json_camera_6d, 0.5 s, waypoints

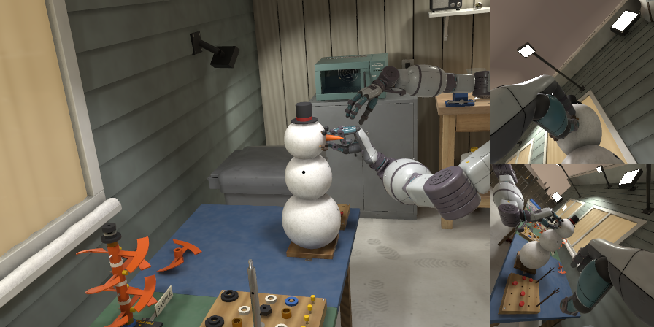R 480 -197 2194, -44 89 12, -60 -20 -77, 78, tips 21 9 153, 30 107 154, 6 107 154. L 303 -86 1826, -100 0 8, 2 94 34, 1, tips 21 -43 153, 24 -74 155, 9 -55 79. Base. Camera 914, -10 -94 -32
{"right": {"position": [0.480, -0.197, 2.194], "rotation": [0.663, 0.414, -0.624, -0.603, -0.199, -0.773], "gripper": 0.078, "thumb": [0.021, 0.009, 0.153], "index": [0.030, 0.107, 0.154], "middle": [0.006, 0.107, 0.154]}, "left": {"position": [0.303, -0.086, 1.826], "rotation": [0.073, -0.343, 0.936, 0.023, 0.939, 0.342], "gripper": 0.001, "thumb": [0.021, -0.043, 0.153], "index": [0.024, -0.074, 0.155], "middle": [0.009, -0.055, 0.079]}, "base": [0.000, 0.000, 0.000]}

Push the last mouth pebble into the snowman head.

{"right": {"position": [0.479, -0.196, 2.194], "rotation": [0.663, 0.414, -0.624, -0.603, -0.199, -0.773], "gripper": 0.078, "thumb": [0.021, 0.008, 0.153], "index": [0.030, 0.107, 0.154], "middle": [0.006, 0.106, 0.154]}, "left": {"position": [0.303, -0.085, 1.826], "rotation": [0.073, -0.343, 0.937, 0.024, 0.939, 0.342], "gripper": 0.008, "thumb": [0.021, -0.038, 0.153], "index": [0.023, -0.079, 0.154], "middle": [0.009, -0.055, 0.080]}, "base": [0.000, 0.000, 0.000]}
